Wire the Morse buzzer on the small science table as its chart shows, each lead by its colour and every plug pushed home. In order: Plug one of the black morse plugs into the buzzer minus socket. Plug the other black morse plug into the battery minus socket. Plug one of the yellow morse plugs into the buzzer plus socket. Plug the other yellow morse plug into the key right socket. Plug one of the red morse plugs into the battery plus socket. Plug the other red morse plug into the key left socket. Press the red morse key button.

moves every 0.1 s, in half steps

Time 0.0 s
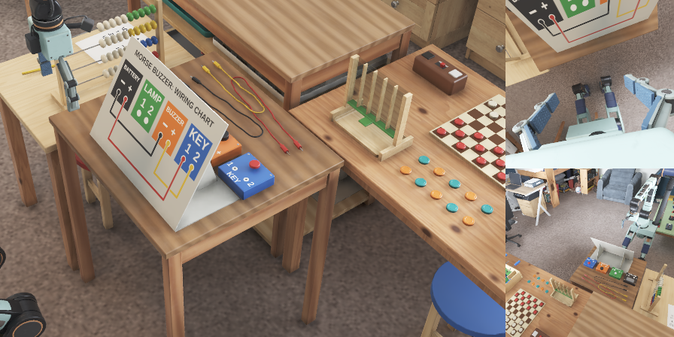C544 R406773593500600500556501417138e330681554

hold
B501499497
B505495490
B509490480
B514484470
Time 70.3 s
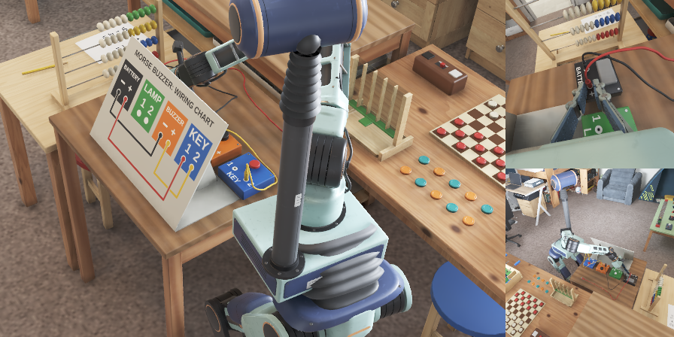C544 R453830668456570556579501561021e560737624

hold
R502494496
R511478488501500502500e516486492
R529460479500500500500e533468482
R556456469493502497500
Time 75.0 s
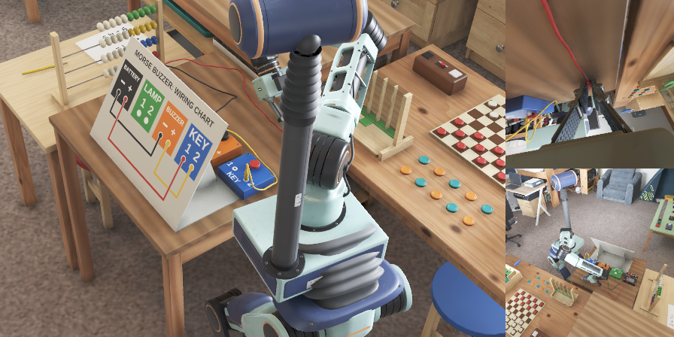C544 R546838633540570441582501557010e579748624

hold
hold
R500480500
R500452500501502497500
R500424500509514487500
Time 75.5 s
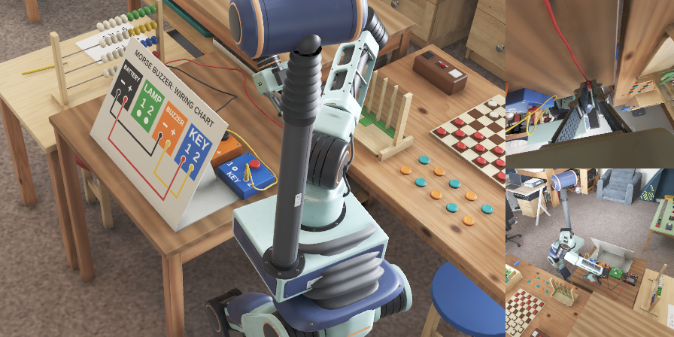C544 R546833633540570441582501557010e579745623

R497412499517530475500
R494418494524548464500
R490434492530560453500
R481446488532564449500
R472454482532564449500
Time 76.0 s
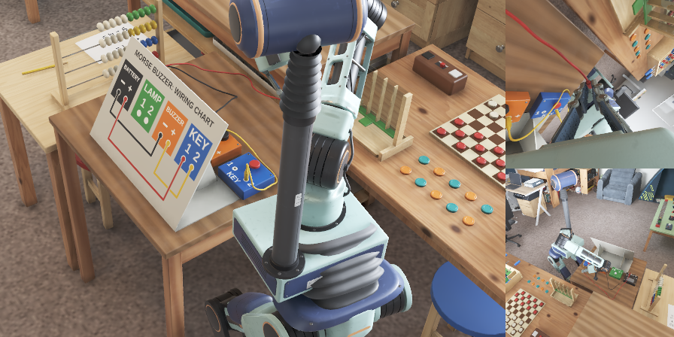C544 R544813632539570440591460512010e574728617

R464462473534566448500
R459474469532564449500
R454486468534566448500
R454494468532566449500
R454498465532564449500
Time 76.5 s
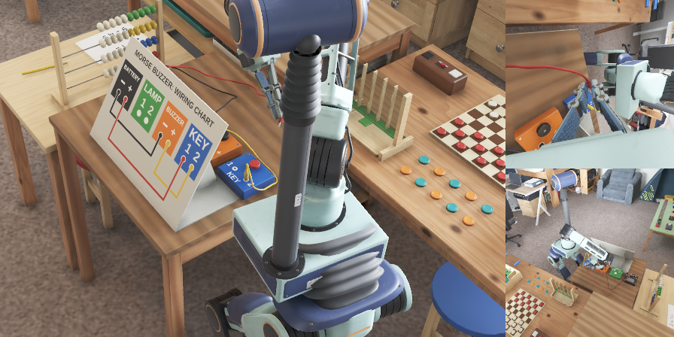C544 R531807623536570439543429444010e562715612

R453502466533566447500
R453502466531566448500
R453502466531566448500
R454500465531566448500
R455502467529564449500e473488486
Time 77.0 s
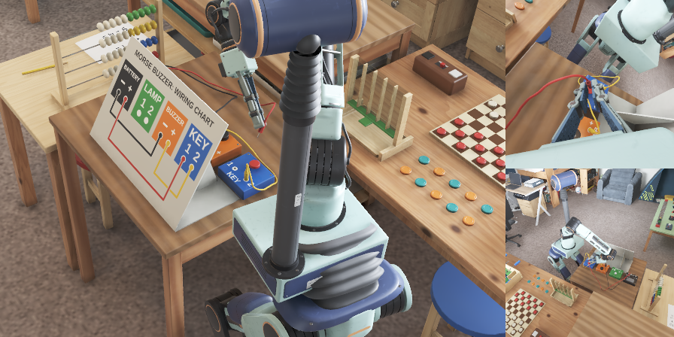C544 R519807613534571438466447422010e549708607

R455504467531566448500e493502500
R458506467528566447500e505510511
R457514465526564448500e502516515
R458526467525558454500e498522520
R463540471518542465500e501532528
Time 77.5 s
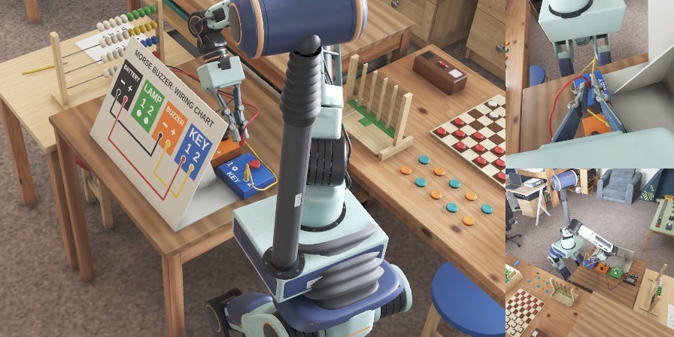C544 R507812604532571437414494449010e547711609

R475550478511526479500e506542536
R485546488505512492500e510540531
R495532496e510528520
Re508514509
R500504500
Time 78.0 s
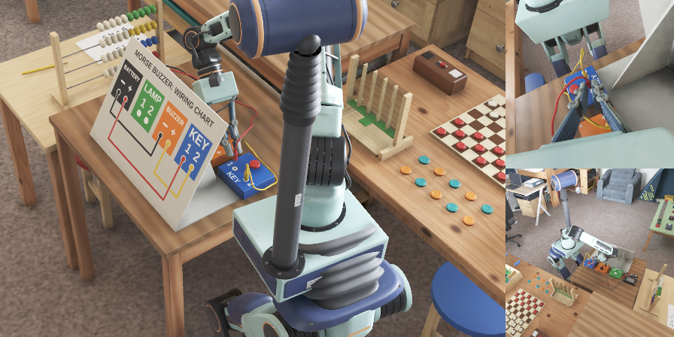C544 R504820601531571437410500456010e549720616

hold
hold
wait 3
R499512503497500499500
R500522504e504528518
R499522503e510530520
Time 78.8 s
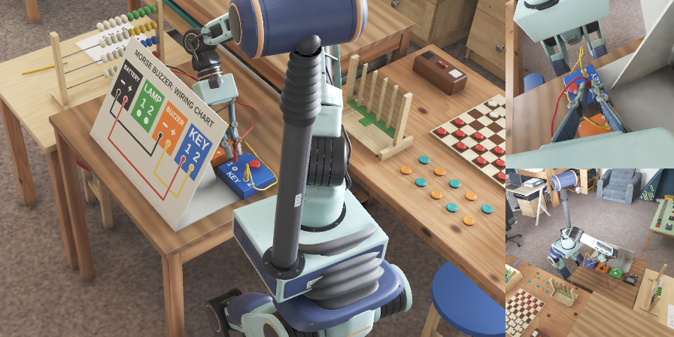C544 R504823602531570436410500456010e549723618

R500516500e511522514
R500514500e509520511
R501516502e510522513
R500518500e510524513
R500520500e507522512
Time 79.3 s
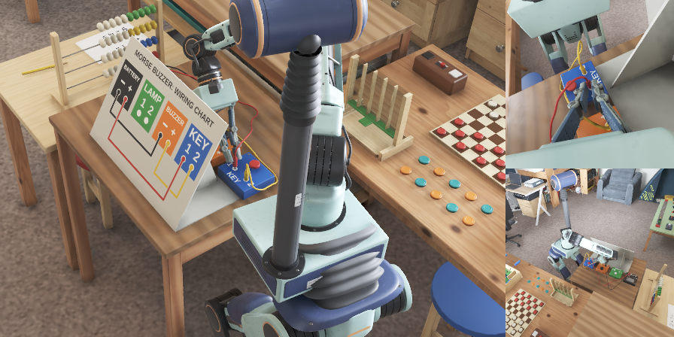C544 R504827602532570436410500456010e551729621

R500520500
R500520500
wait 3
R500508500
hold
hold
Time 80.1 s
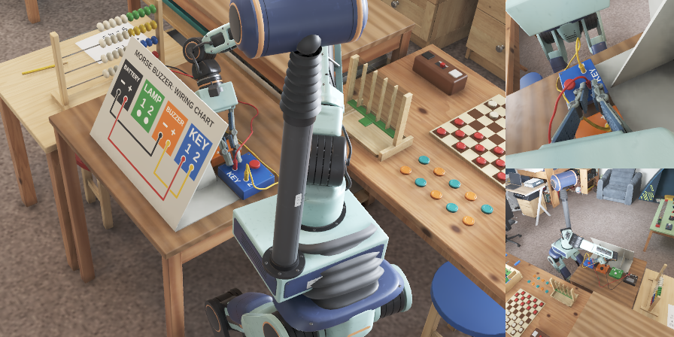C544 R504828602532569435410500456010e552731622

R500506500501502502511
hold
R500506500
hold
R497490507
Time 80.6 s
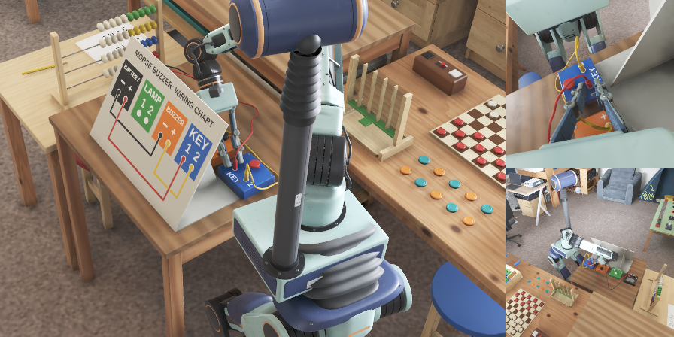C544 R504829602531570435410500457021e552731623

R493472516499500498500
R489450524
R484434531
R483418534500498500540
R486412530500498500540
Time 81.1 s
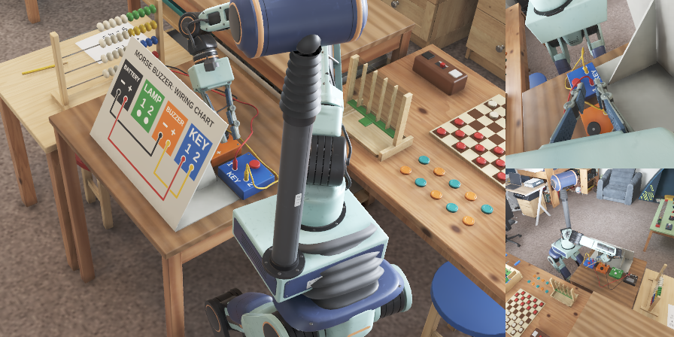C544 R501812610531570435410500456026e550726620

R487410525500500500540
R492420517499500498540e498478485
R493432511499500498531
R494448509
R496466505
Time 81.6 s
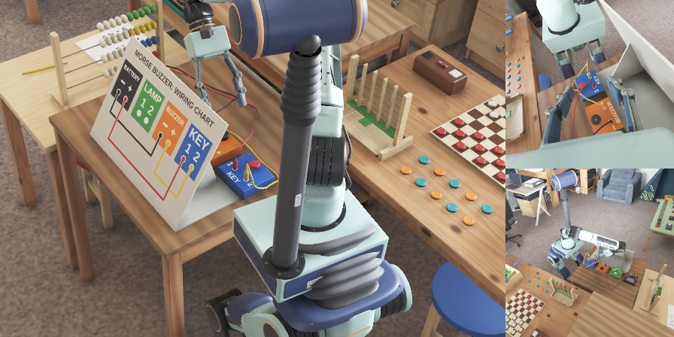C544 R499795613531570436410500457075e550719615

R499486503
hold
hold
R500500500
hold
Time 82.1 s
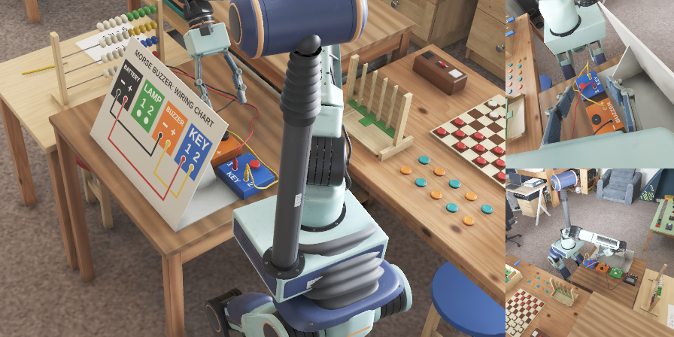C544 R499793614532569435410500456075e549719615

hold
hold
hold
hold
hold
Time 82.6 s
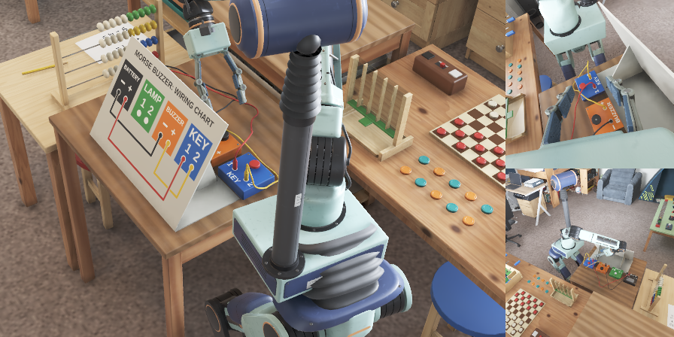C544 R499793614532569435410500456075e549719615

done
